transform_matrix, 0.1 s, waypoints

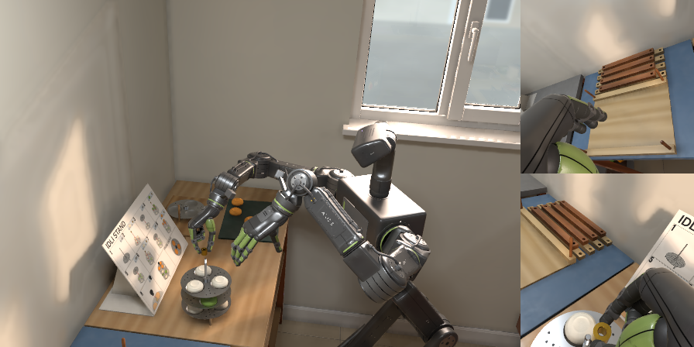R 570 -109 237, -1 43 -90, 100 1 0, 6, tips 15 33 125, 16 63 126, 7 44 67, -10 42 59, -22 40 53. L 502 203 422, 0 0 -100, -100 0 0, 96, tips 15 12 123, 21 -106 124, 4 -106 125, -13 -107 122, -28 -104 102. Base. Camera 869 1217 1194, -30 -84 -45, -94 33 3
right matrix: -0.012 1.000 -0.010 0.570 0.905 0.015 0.426 -0.109 0.426 -0.004 -0.905 0.237; gripper: 0.006; thumb: 0.015 0.033 0.125; index: 0.016 0.063 0.126; middle: 0.007 0.044 0.067; ring: -0.010 0.042 0.059; little: -0.022 0.040 0.053
left matrix: 0.001 -1.000 -0.003 0.502 -1.000 -0.001 0.000 0.203 0.000 0.003 -1.000 0.422; gripper: 0.096; thumb: 0.015 0.012 0.123; index: 0.021 -0.106 0.124; middle: 0.004 -0.106 0.125; ring: -0.013 -0.107 0.122; little: -0.028 -0.104 0.102
base: 0.000 0.000 0.000

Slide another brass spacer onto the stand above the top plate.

right matrix: -0.010 1.000 -0.008 0.570 0.904 0.012 0.427 -0.100 0.427 -0.003 -0.904 0.233; gripper: 0.000; thumb: 0.016 0.038 0.123; index: 0.016 0.057 0.124; little: -0.021 0.040 0.054
left matrix: 0.001 -1.000 -0.002 0.502 -1.000 -0.001 0.000 0.203 0.000 0.002 -1.000 0.422
base: 0.000 0.000 0.001
